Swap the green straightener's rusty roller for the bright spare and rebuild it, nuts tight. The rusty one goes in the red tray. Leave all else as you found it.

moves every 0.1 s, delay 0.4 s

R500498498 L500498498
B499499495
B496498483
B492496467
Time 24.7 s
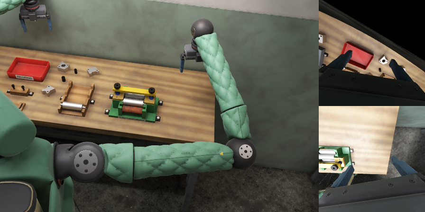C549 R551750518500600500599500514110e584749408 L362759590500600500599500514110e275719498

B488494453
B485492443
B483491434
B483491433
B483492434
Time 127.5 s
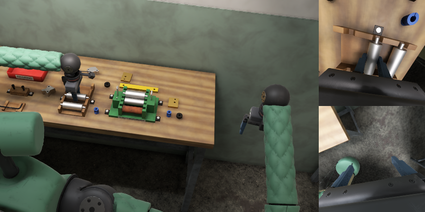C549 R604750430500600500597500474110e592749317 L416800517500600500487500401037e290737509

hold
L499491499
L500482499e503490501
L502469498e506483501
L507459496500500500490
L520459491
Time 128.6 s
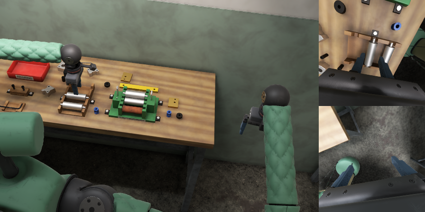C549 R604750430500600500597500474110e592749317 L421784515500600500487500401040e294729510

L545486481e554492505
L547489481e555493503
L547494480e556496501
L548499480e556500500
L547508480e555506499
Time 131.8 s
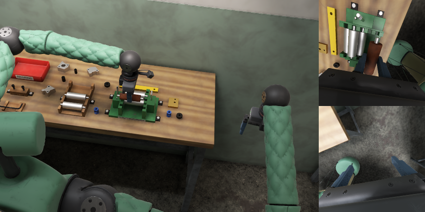C549 R604750430500600500597500474110e592749317 L480773497500600500487500401031e356720518

L453496526e457508500
L452499527e456508498
L452501527e457507496
L452502527e457509495
L453503526e459511494
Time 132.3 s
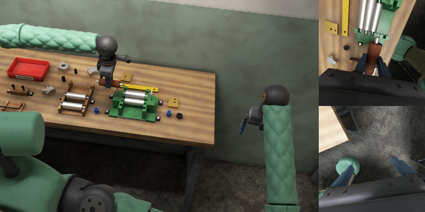C549 R604750430500600500597500474110e592749317 L455766510500600500487500401031e331717517

L453504526e459510492
L452505527e461512491
L452505527e462512490
L452506527e464511489
L453507526e466511488
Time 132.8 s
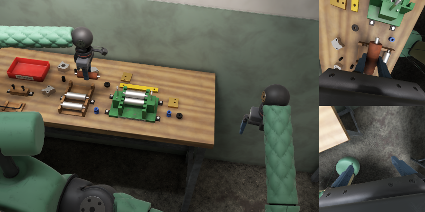C549 R604750430500600500597500474110e592749317 L429769523500600500487500401031e305721513

L454508526e467511487
L453508526e468511486
L453508526e471509486
L453508527e473509486
L452509527e473509485
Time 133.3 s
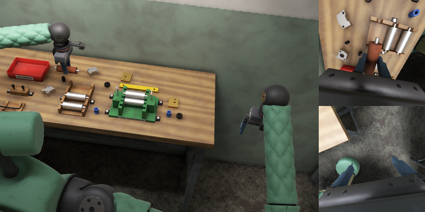C549 R604750430500600500597500474110e592749316 L403774536500600500487500401031e282727505

L453510526e474511485
L453510526e479510487
L453510526e480510487
L454510526e483508488
L458509523e485508489
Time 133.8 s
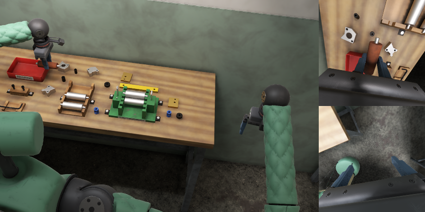C549 R604750430500600500597500474110e592749317 L377780549500600500487500401031e265732494

L463508521e488507491
L474505514e495504496
L483502509e499502499
L492499503e501501501
Le502500502
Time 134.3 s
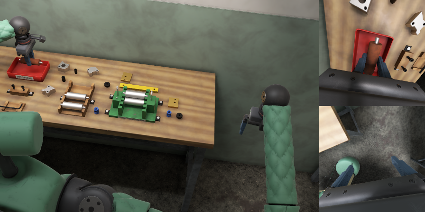C549 R604750430500600500597500474110e592749316 L352787562500600500487500401031e253737485

L500497499
hold
hold
hold
L502496495
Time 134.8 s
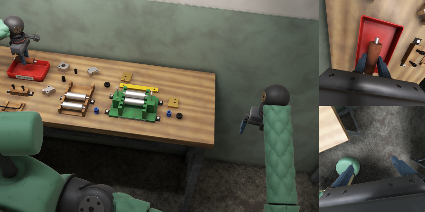C549 R604750430500600500597500474110e592749317 L346789565500600500487500401031e250738482

L505497490
L504509492
L502524496
L500529499
L499524499
L498515499e502504502
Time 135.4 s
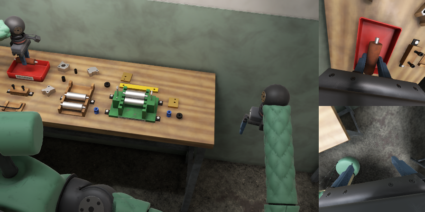C549 R604750430500600500597500474110e592749317 L347789563500600500487500401031e250738482

L498509499500500499510e502501502
L499502499
L499502499500500500500
hold
hold
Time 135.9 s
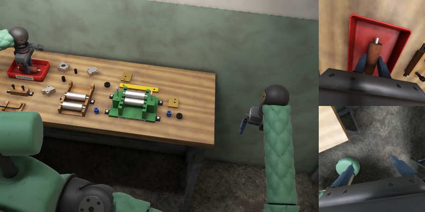C549 R604750431500600500597500474110e592749317 L348802563500600500487500401031e250742483

hold
hold
L499490499
L499481499
L501468498
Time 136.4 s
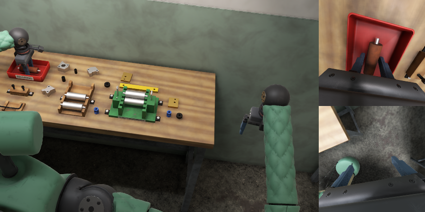C549 R604750430500600500597500474110e592748316 L348803563500600500487500401041e250742483

L504460494500500500511
L515463482e507487505
L527472469e511488508
L535479462e513491510
L536485461e517494513
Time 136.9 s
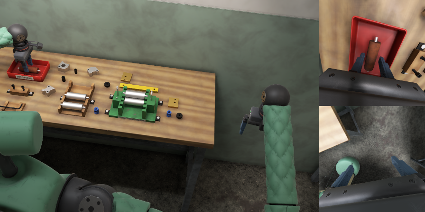C549 R604750430500600500597500474110e592748316 L349796562500600500487500401041e250740482

L536490460e518496514
L536493460e518496514
L537495459e523494516
L537496459e525495517
L537497459e527496518
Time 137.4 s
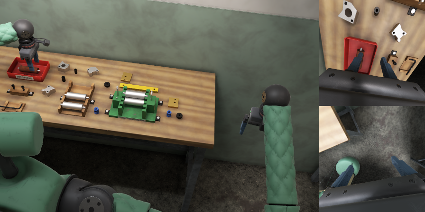C549 R604750430500600500597500474110e592749317 L364782548500600501487501401052e254734486

L536499460e528496518
L536501460e533496519
L536502460e534496519
L537505460
L535509462
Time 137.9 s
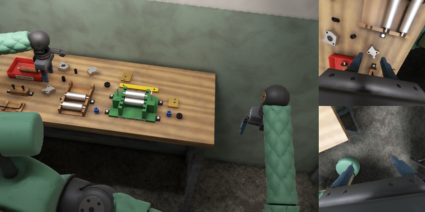C549 R604750430500600500597500474110e592749317 L386780527500600500487500401052e264731494

L528513469
L519514477
L510513487
L503511494
L499507499
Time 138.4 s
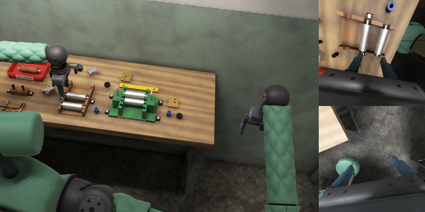C549 R604750430500600500597500474110e592749317 L408783507500600500487500401052e281729504

L499504500e503502502
L499502499e504499501
L499500499
hold
L499498500
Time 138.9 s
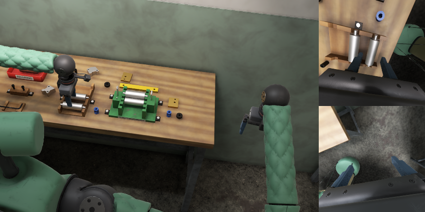C549 R604750430500600500597500474110e592749317 L414789501500600500487500401052e288732508

hold
hold
L499503499
L499509499
L499516500
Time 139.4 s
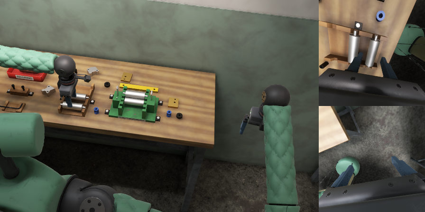C549 R604750430500600500597500474110e592749317 L414790501500600500487500401052e288732508

L499520500
L498517500
L498510499
L499504499
hold
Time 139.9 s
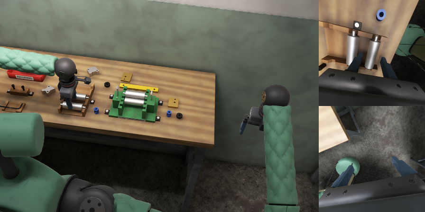C549 R604750430500600500597500474110e592749317 L414794501500600500487500401052e288734508

hold
L499499499500500500460
L499499499500500500460
L499499500500500499460
L499499500500500499462
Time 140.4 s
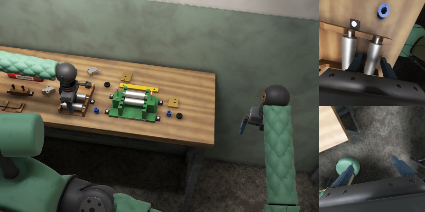C549 R604750430500600500597500474110e592749317 L414800501500600500487500401052e288737508

hold
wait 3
L499491499
L499482499
L500468499e505482500
L503456499
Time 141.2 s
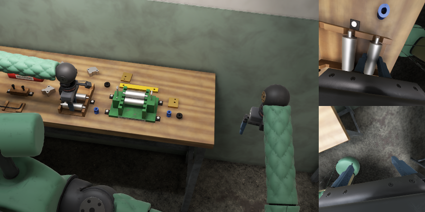C549 R604750430500600500597500474110e592749317 L414800501500600500487500401031e288738508

L518455496
L535466493
L546475493
L550481493e557487513
L550486492e558490511
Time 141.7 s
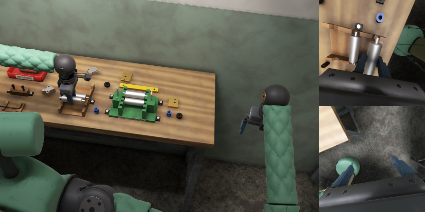C549 R604750430500600500597500474110e592749317 L415786501501600500487500401031e288731508

L549488491e558491508
L548491491e556496506
L550493491e558498504
L552496491e560500502
L550499492e558500499
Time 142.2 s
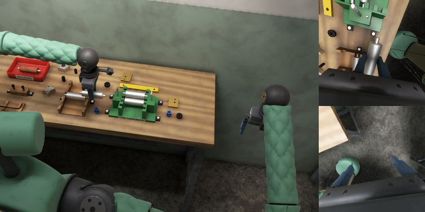C549 R604750431500600500597500474110e592749317 L442776499500600500487500401031e314723515

L549503492e555504498
L544507492e549507497
L534512494e540510497
L519514497e526511498
L508513498e516510499
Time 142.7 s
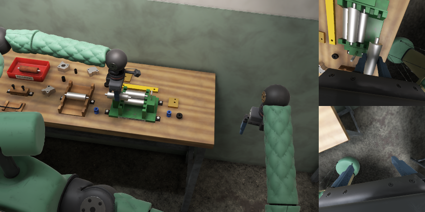C549 R604750430500600500597500474110e592749317 L470775497500600500487500401031e343720519

L501508499
L499504500
L499502500
hold
L498499499
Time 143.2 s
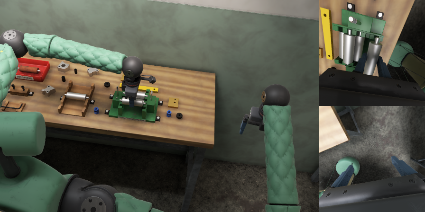C549 R604750430500600500597500474110e592749317 L484783495500600500487500401031e359724519

hold
hold
hold
hold
L499499499
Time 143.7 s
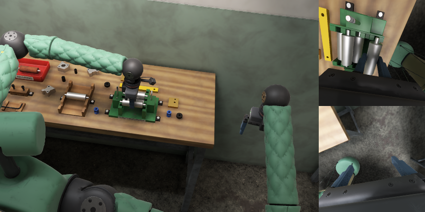C549 R604750430500600500597500474110e592749317 L484785495501600500487500401031e359725519

L499502499
L498504499
L498506499
L499508499
L499512499
L499516500
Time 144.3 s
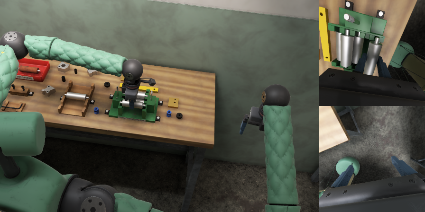C549 R604750430500600500597500474110e592749317 L484786495501600500487500401031e359726519

L499513500
L499508499
L498502499
L498499499
hold
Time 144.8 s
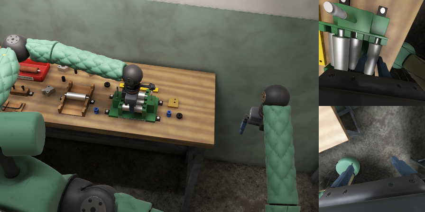C549 R604750430500600500597500474110e592749317 L484794495501600500487500401031e359730519

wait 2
L499499500500500501510
L499499500500500501509
hold
L499499499
hold
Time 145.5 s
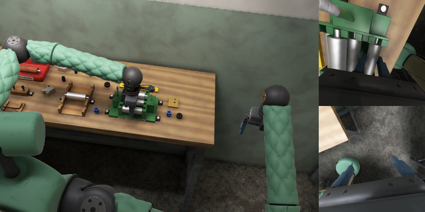C549 R604750430500600500597500474110e592749317 L484796495501600500487500401031e359732520

hold
L498490499
L498480500e504489498
L497466500
L493455501500500499512
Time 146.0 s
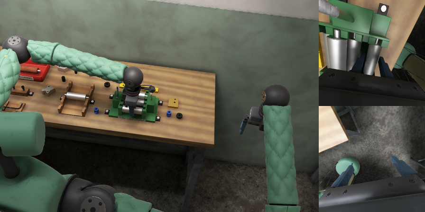C549 R604750430500600500597500474110e592749317 L484797495500600500487500401040e360732520

L482452506
L470455511e474480500
L459466515
L452477517
L448488519
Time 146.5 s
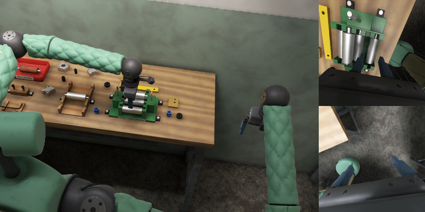C549 R604750430500600500597500474110e592749317 L482781496500600500487500401040e358725519

L447496519e452504500
L448503519e453505498
L448507519e453508496
L448512519
L449515518
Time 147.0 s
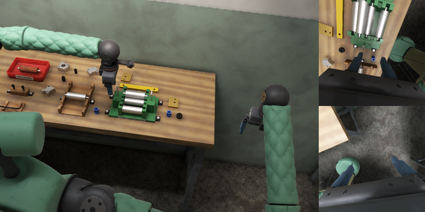C549 R604750430500600500597500474110e592749317 L458768503501600500487500401052e334719518

L452519517
L455524516e461518492
L464526513e471515493
L476523508
L487518505
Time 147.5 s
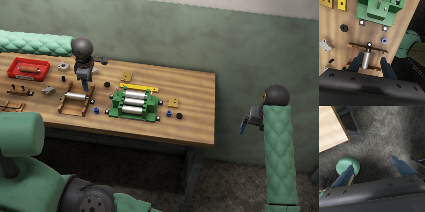C549 R604750430500600500597500474110e592749317 L430775512501600500487500401052e306724513

L495512501
L498507500
L498504499
L498502499
hold
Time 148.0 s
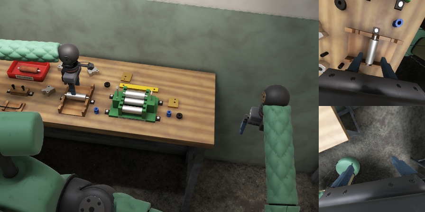C549 R604750430500600500597500474110e592749317 L416787517500600500487500401052e290732509

hold
hold
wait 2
L500499499
hold
hold
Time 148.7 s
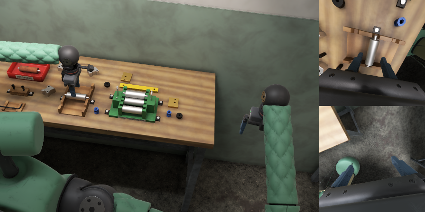C549 R604750430500600500597500474110e592749317 L416789517500600500487500401052e289733509

hold
L498504500
L498510500
L499517499
L500520499
L499517499
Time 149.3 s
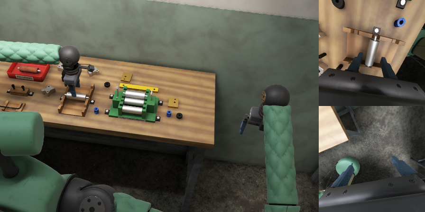C549 R604750430500600500597500474110e592749317 L416789517500600500487500401052e290733509

L499511500e506504502
L499504500
hold
hold
L498498499501500500460
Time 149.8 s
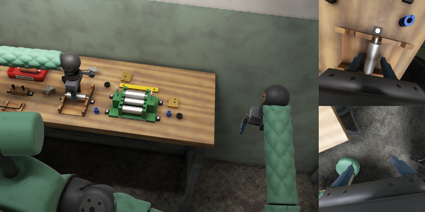C549 R604750430500600500597500474110e592749317 L416799517500600500487500401052e290738509

L498499499501500500460
L499499500500500500460
L499499500500500500469
hold
hold
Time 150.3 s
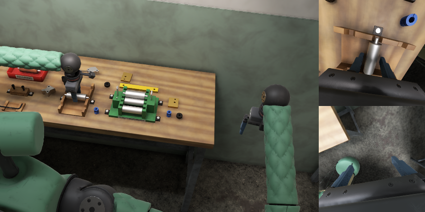C549 R604750430500600500597500474110e592749317 L416799517500600501487501401035e290737509

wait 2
L499492499
L499482499
L500467499
L503454498
L515452494e522478505
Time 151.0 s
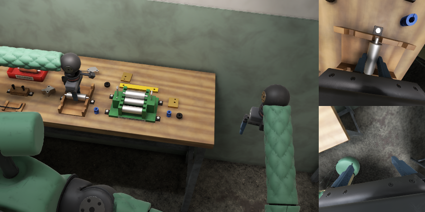C549 R604750430500600500597500474110e592749317 L416799517500600500487500401031e290737509

L529457491e536478509
L538465489e544480510
L542468487e548483510
L544472486e551486509
L545476486e552486507
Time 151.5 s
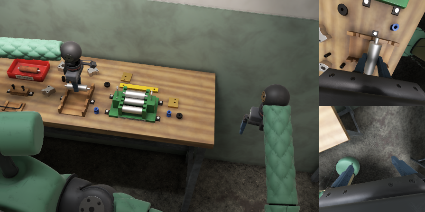C549 R604750430500600500597500474110e592749316 L421781515500600501487501401031e293730510

L547479485e555487505
L547482485e555489503
L548488485e556494502
L548493485e556497500
L548501485e555502499
